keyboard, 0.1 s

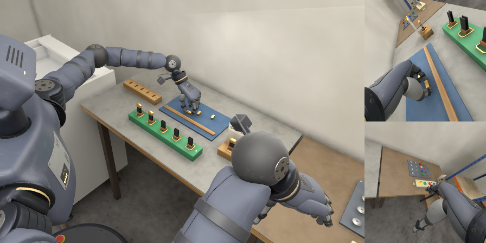R 209 469 280, 0 100 0, 98 0 22, 96, tips 15 -12 123, 21 106 124, 4 106 125, -13 107 122, -28 104 102. L 55 779 959, 0 100 0, -81 0 58, 11, tips 15 -28 124, 15 -65 126, 6 -44 74, -10 -41 66, -22 -40 59. Base. Camera 802, 2 66 75, 100 -3 0

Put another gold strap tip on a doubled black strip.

L> x2 thumb 0 4 0 index 0 -2 -1
